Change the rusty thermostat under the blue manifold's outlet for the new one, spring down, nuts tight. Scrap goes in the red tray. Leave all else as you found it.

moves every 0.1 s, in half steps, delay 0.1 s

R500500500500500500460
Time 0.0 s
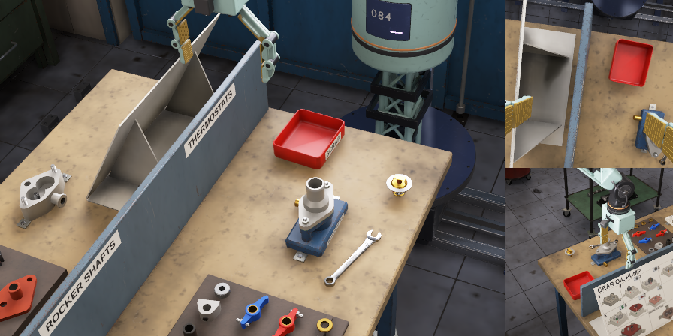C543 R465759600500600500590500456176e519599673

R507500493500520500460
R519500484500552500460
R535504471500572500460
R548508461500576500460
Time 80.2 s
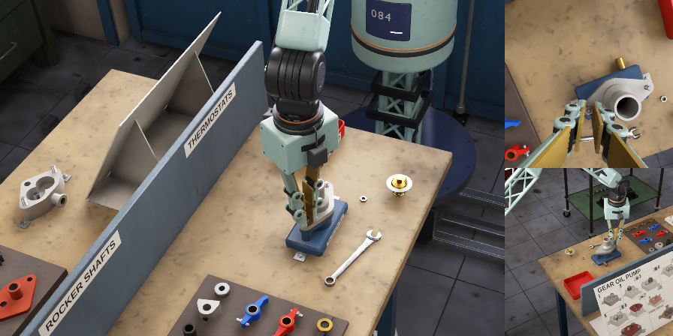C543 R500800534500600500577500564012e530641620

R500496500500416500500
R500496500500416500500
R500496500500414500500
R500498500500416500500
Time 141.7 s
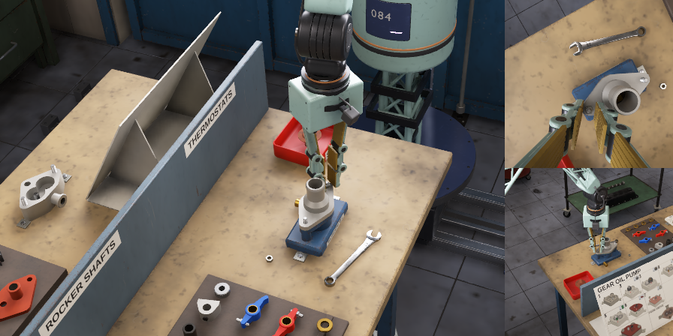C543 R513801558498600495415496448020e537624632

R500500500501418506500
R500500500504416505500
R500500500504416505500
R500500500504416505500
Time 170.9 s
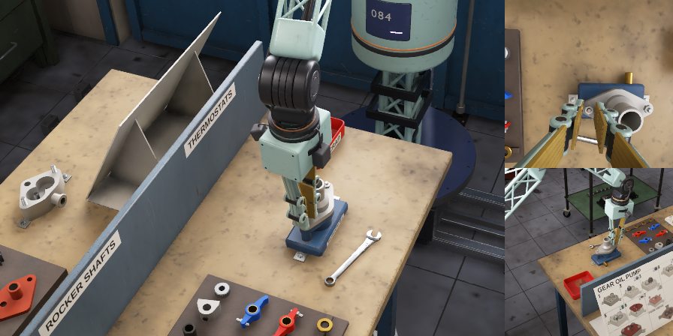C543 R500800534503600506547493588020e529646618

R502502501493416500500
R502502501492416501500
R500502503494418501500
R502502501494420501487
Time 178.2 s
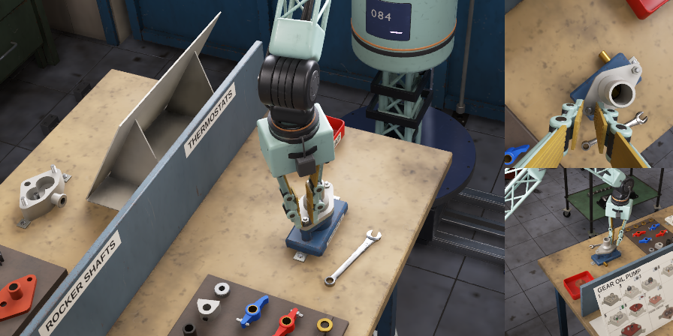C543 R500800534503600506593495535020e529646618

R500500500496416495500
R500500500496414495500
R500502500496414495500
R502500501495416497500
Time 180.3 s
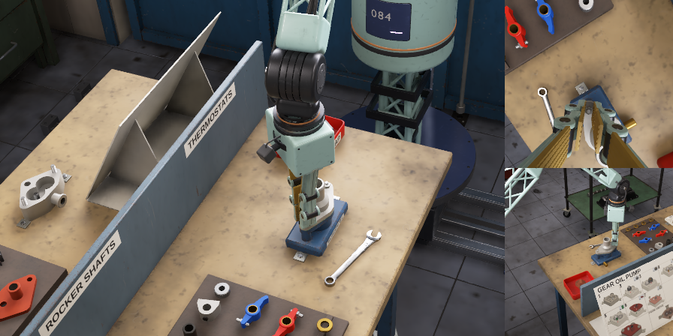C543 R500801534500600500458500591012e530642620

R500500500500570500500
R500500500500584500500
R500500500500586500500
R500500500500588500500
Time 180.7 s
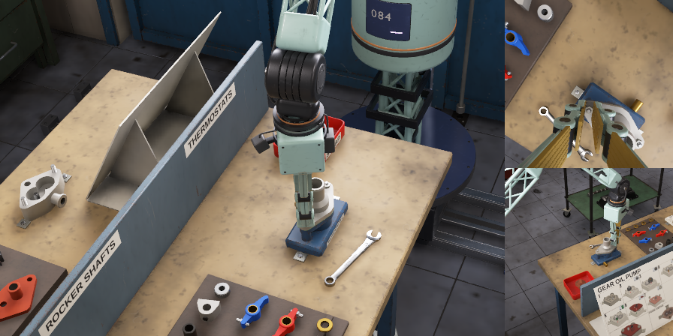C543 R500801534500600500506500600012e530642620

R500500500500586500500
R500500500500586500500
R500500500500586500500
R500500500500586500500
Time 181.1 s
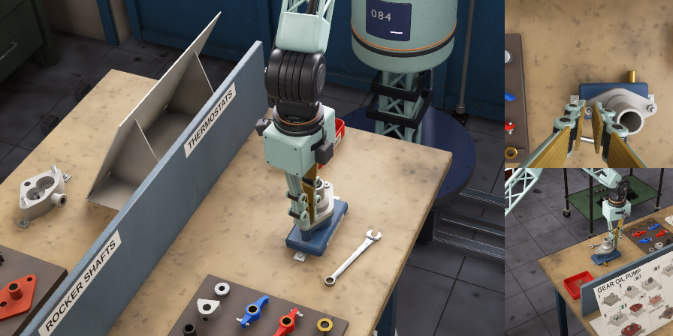C543 R500801534500600500557500582012e530642620

R500500500500586500500
R500500500500586500500
R500500500500586500500
R500500500500586500500
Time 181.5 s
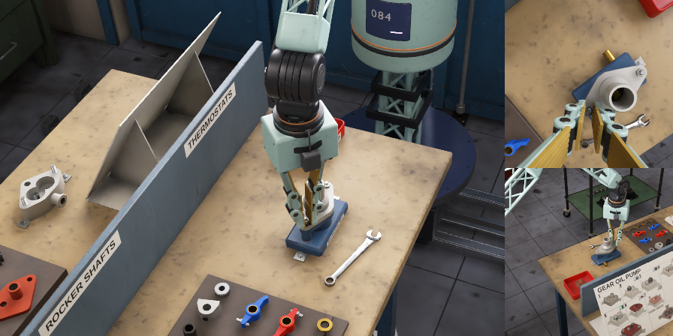C543 R500801534500600500597500526012e530642620

R500500500500586500500
R500500500500586500500
R500500500500586500500
R500500500500586500500
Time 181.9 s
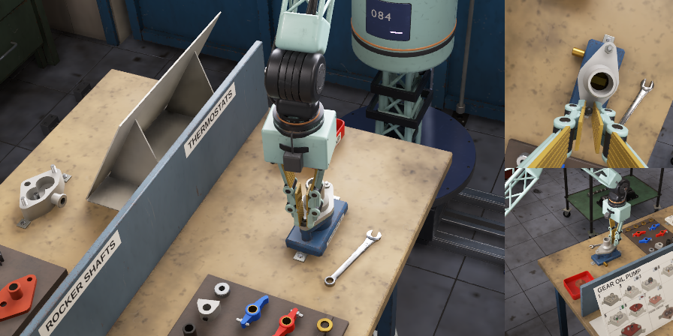C543 R500801534500600500596500472012e530642620

R500500500500586500500
R500500500500586500500
R500500500500586500500
R500500500500586500500
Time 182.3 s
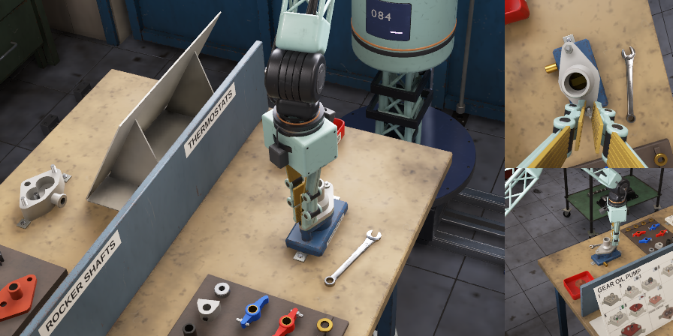C543 R500801534500600500555500417012e530642620

R500500500500588500500
R500500500500586500500
R500500500500586500500
R500500500500586500500
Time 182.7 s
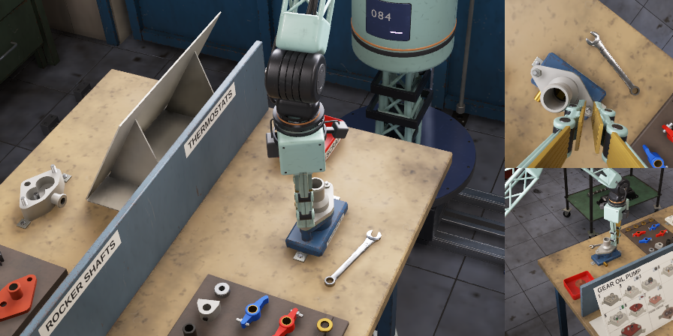C543 R500801534500600500504500400012e530642620

R500500500500586500500
R500500500500586500500
R500500500500586500500
R500500500500586500500
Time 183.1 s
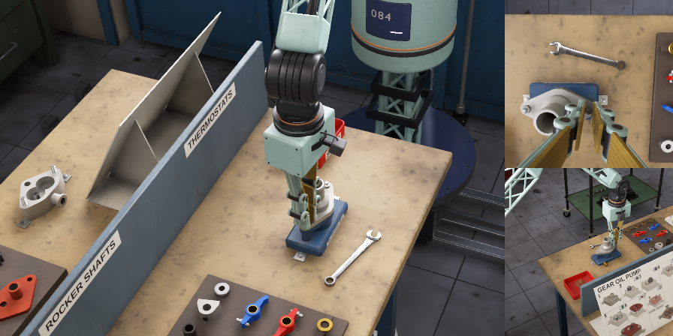C543 R500801534500600500438500421012e530642620

R500500500500586500500
R500500500500586500500
R500500500499586502500
R500500500499586502510
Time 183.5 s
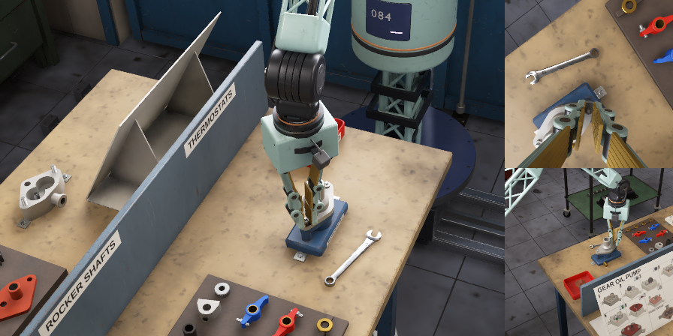C543 R500801534500600500404500472012e530642620

R500500500500566500508
hold
R500500500500506500500
hold
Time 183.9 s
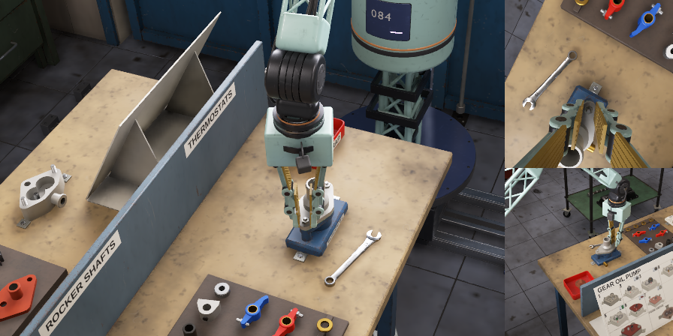C543 R500801534500600500400500509020e530642620

R500498500501478498500
R500498500502446497500
R498498499503424495500
R500500497505418496500
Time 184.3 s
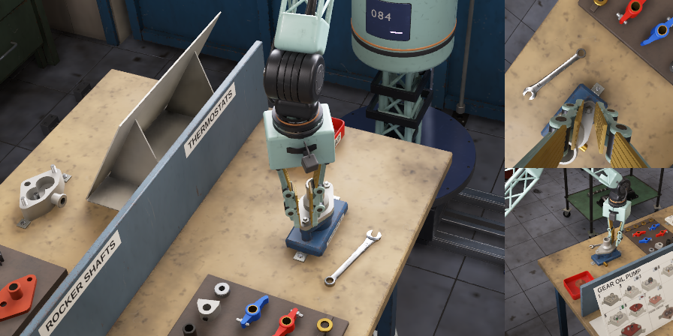C543 R500801534501600501401501484020e530642620

R498500499506416495500
R500500500505416493500
R500500500502416494500
R500500500499416494500
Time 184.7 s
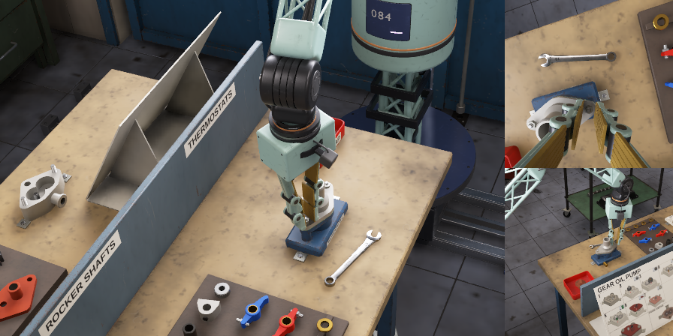C543 R500801534503600506428506431020e529645618

R501500498497414493500
R498500499497414493500
R500500500496414495500
R500500500498414496500
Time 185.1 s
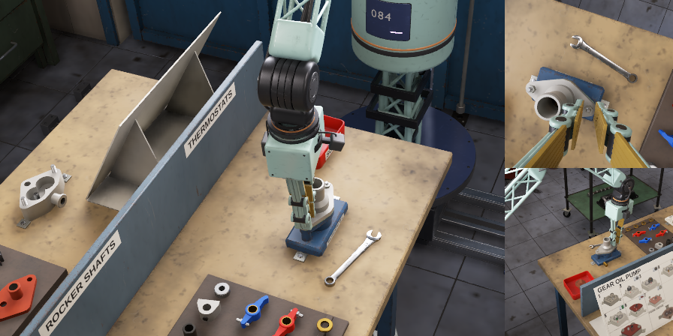C543 R500801533503600506482507402020e528646618

R500498500498414496500
R500500500499414494500
R502500501497414493500
R500500500496416495500
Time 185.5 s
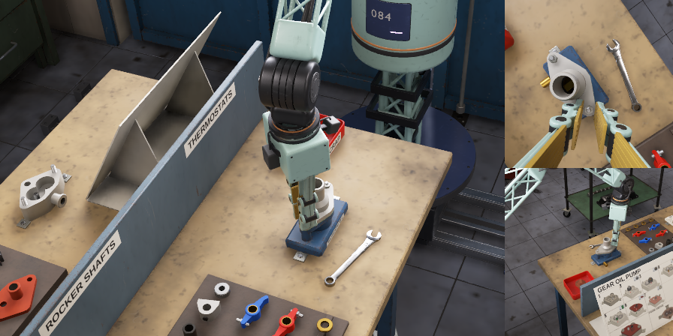C543 R500801534503600507543505410020e529646618

R500500500496414495500
R500500500496414495500
R500500500499414494500
R500500500498414496500
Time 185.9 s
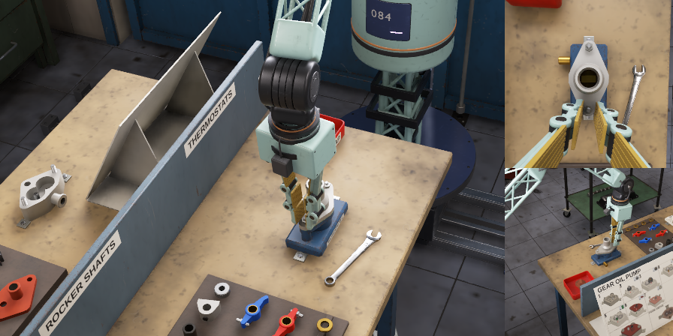C543 R500801534503600506587500451020e529646618

R500500500496414495500
R500500500496414495500
R498498499499414494500
R500500500499414494500
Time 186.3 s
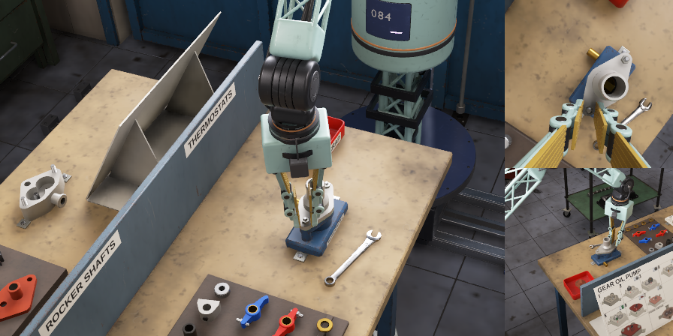C543 R500801534503600506599496511020e529646618

R500500500496414495500
R499500502496416495500
R500500500496414495500
R500502500498414496500
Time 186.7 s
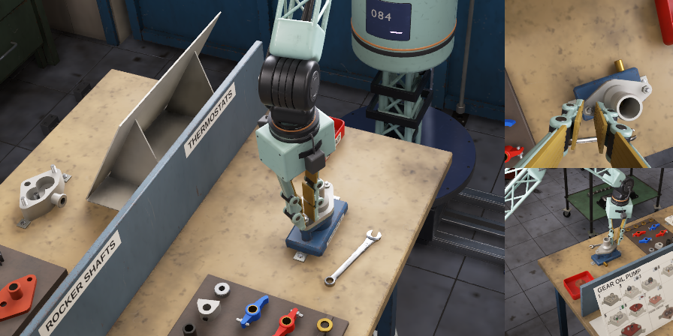C543 R500801534503600506579494561020e529646618

R500500500498416496500
R500500500495416497500
R502502501494416498500
R502500501493418500500
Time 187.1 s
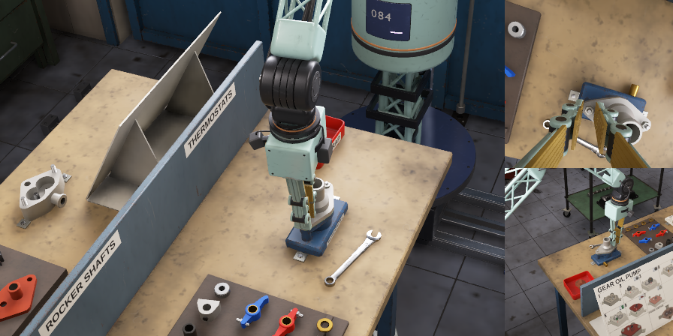C543 R500801534502600505522494597020e529646618

R502500501492418501500
R499502502492418501487
R500502503494438501500
R500500500497470500500
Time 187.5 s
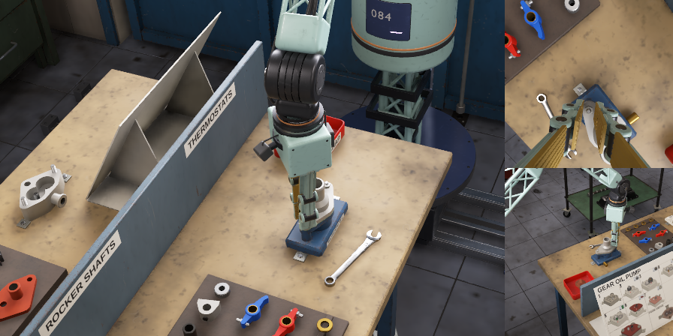C543 R500801534500600500464500593015e530642620

R500500500
hold
R500500500500522500500
R500500500500554500500
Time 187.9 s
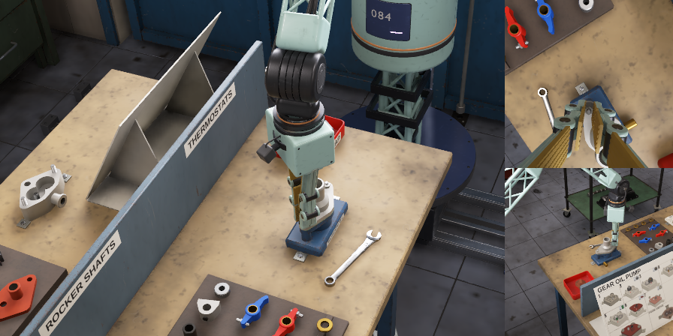C543 R500801534500600500459500591012e530642620

R500500500500578500500
R500500500500586500500
R500500500500586500500
R500500500500584500500
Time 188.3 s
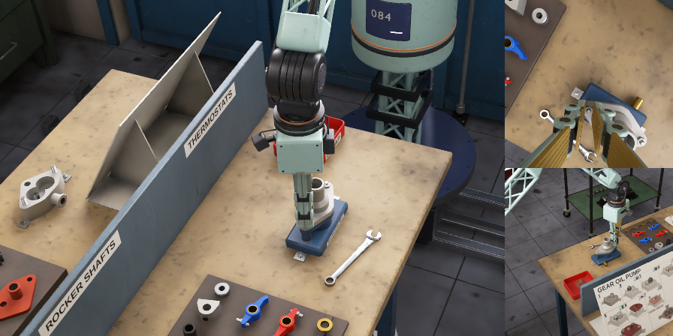C543 R500801534500600500512500599012e530642620

R500500500500584500500
R500500500500584500500
R500500500500586500500
R500500500500586500500
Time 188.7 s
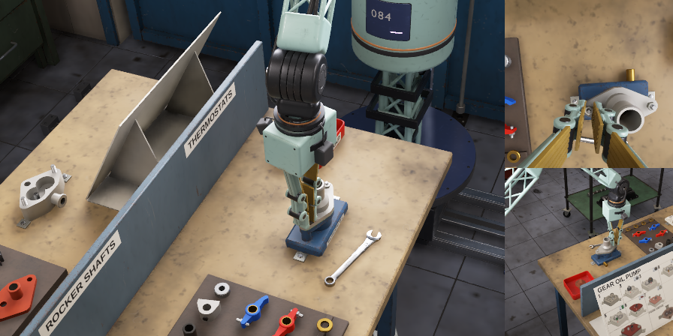C543 R500801534499600500567500574012e530642620

R500500500498586499500
R500500500498584499500
R500500500500586500500
R500500500501586498500
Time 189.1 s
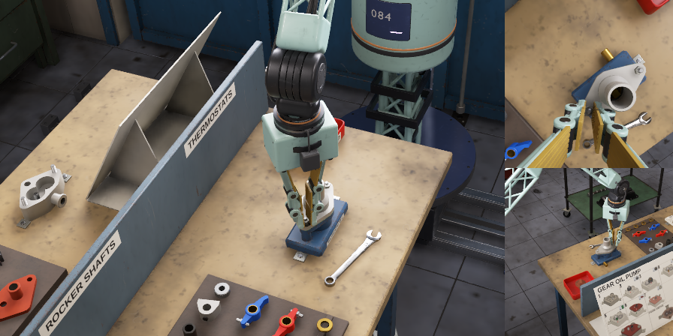C543 R500801534500600499598500522012e530641620

R500500500501584498500
R500500500498584499500
R500500500500586500500
R500500500500586500500
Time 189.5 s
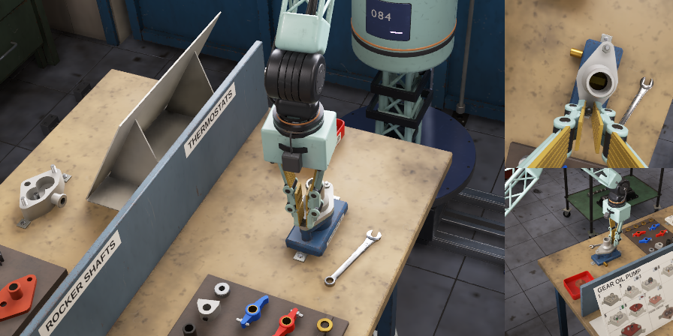C543 R500801534500600500592500461012e530642620

R500500500500586500500
R500500500500584500500
R500500500500584500500
R500500500500584500500
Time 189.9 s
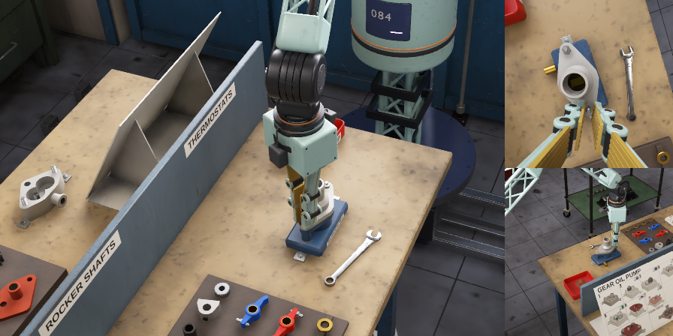C543 R501801534500600500553500415012e530642620

R500500500500586500500
R500500500500586500500
R500500500500584500500
R500500500500584500500
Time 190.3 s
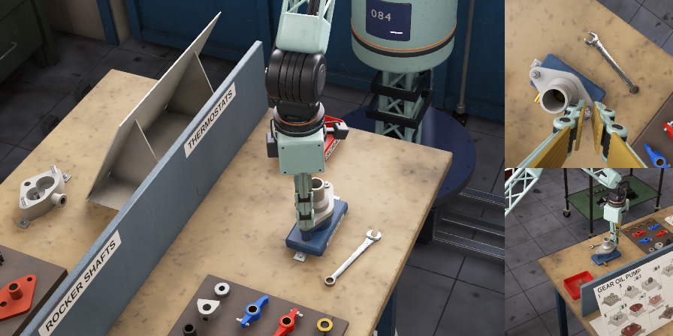C543 R501801534500600500494500400012e530642620

R500500500500586500500
R500500500500586500500
R500500500500564500500
R500500500500530500500
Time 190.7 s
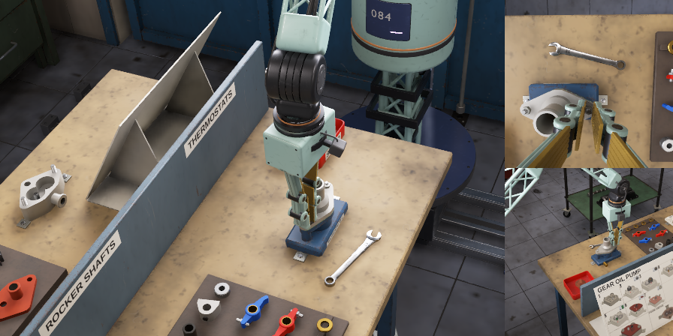C543 R500802534500600500438500422012e530642620

hold
hold
R500500500500500500510
R500500500500500500508
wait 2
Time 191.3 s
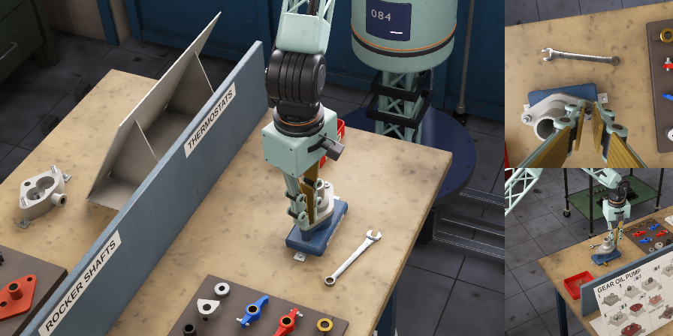C543 R500802534500600500433500426012e530642620

hold
hold
R500496500
R500482500
R501468498500498500500
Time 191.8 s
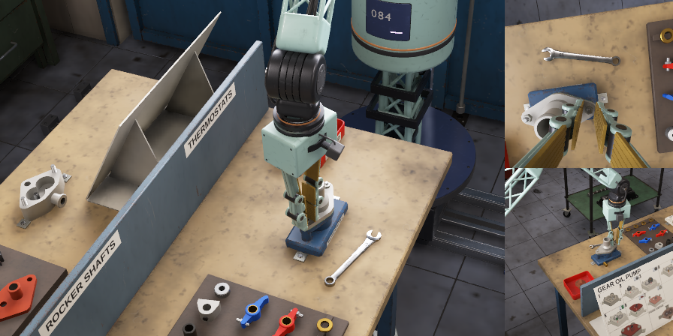C543 R501801534500600500433500426020e530642620

R505462493500484500500
R512468487500468500500
R523484475500446500500
R533500464500428500530
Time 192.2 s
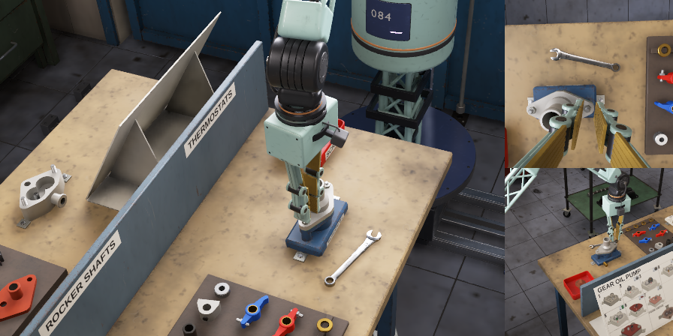C543 R502794532500600500445500416020e532639622

R539516459500420500500
R538524461500418500500
R535528461500418500500
R532534462498418499500
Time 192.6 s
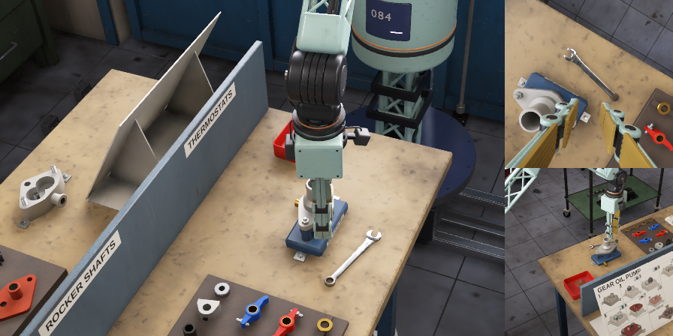C543 R510797524500600500500500400046e536643617

R532540466498420499500
R528538471498418499500
R521538478497418500500
R512532487497426500500
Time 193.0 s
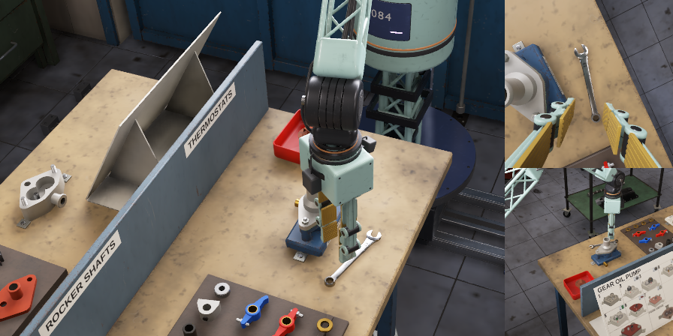C543 R516805517500600501556501417050e539652611

R506518495497454500500
hold
hold
hold
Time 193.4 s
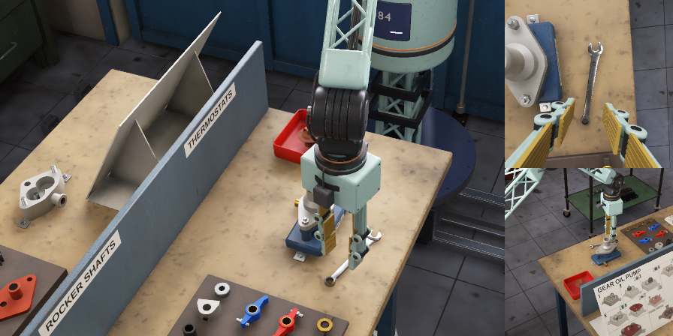C543 R517808516500600500577500436050e540655609

R498512499500502500480
R497526500
R496544499500502500500
R497550500
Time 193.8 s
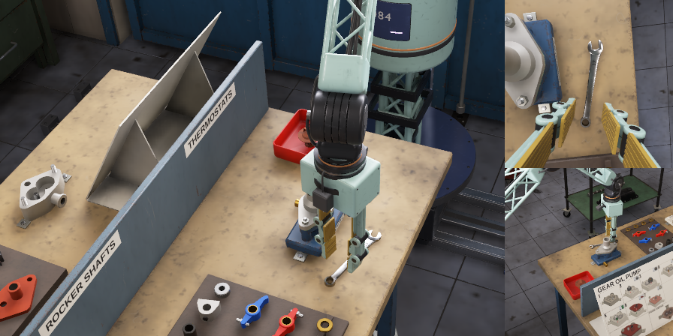C543 R517812516500600500576500435042e540656608

R498544499
R498528499
R500510500
hold
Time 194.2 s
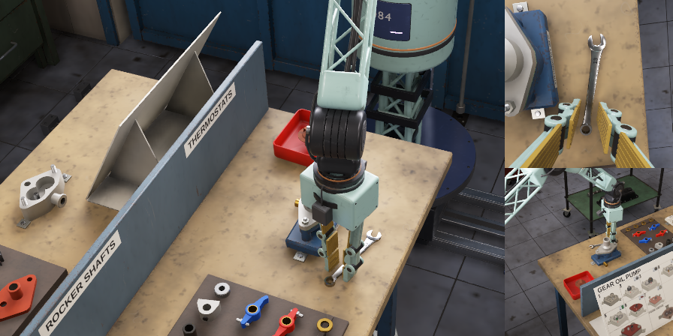C543 R516819516500600500576500434030e539662606

hold
R500500500500500500470
hold
hold
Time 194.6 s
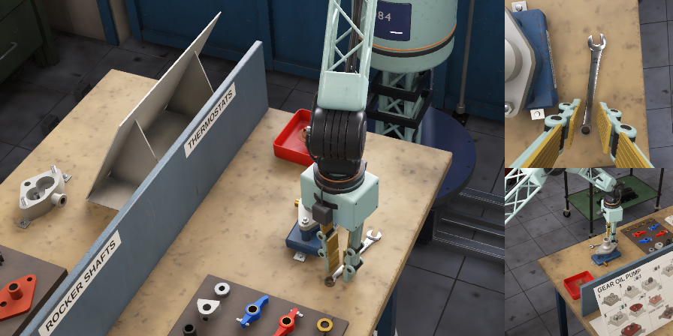C543 R516819516500600500576500434025e539662606

hold
hold
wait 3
R502492501
R503482507500496500500
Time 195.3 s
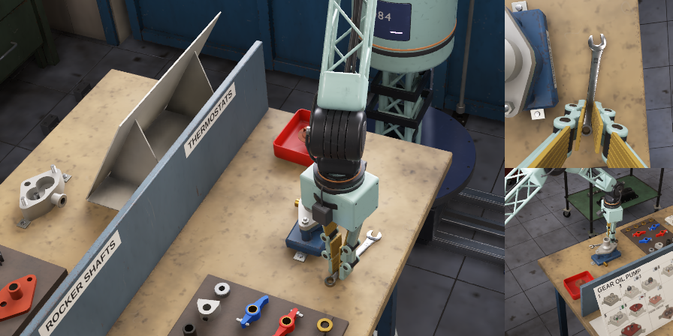C543 R516819516500600500576500434012e539662606

R510474527500476500500
R518474550501452498500
R525472567501432498500
R530472575503422500500
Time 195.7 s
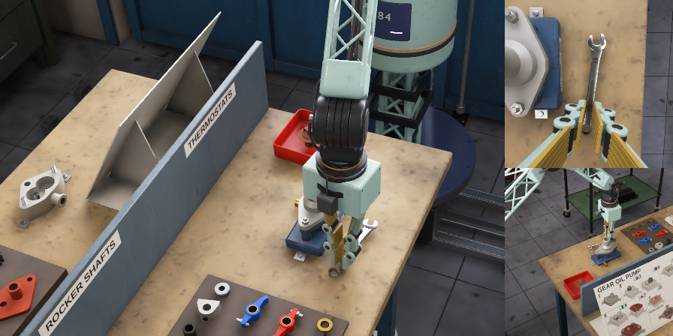C543 R518815521500600499586500448012e540655609

R529474580503418500500
R529476580504416501500
R527476579506416499500
R527476579506416499500
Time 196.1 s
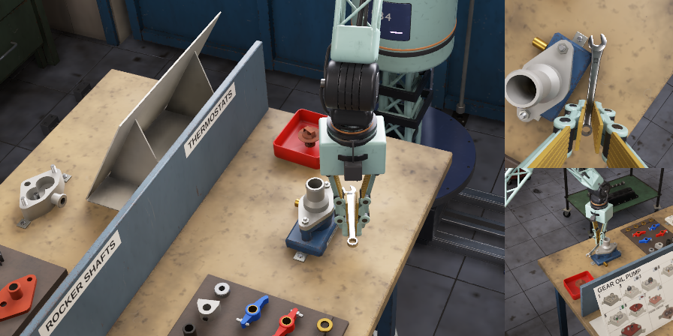C543 R524810537499600498600501504012e543640618

R525476579506418499500
R525478582506416499500
R523478581506416499500
R523478581506416499500
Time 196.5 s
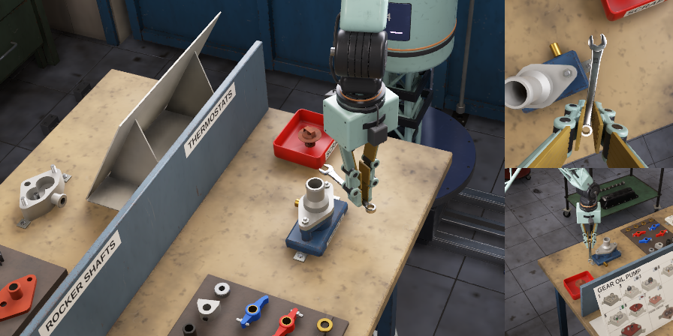C543 R530805554499600498580501560012e546628626

R522478582506416499500
R521480581503416500500
R518480582503416500500
R515482582504416501500
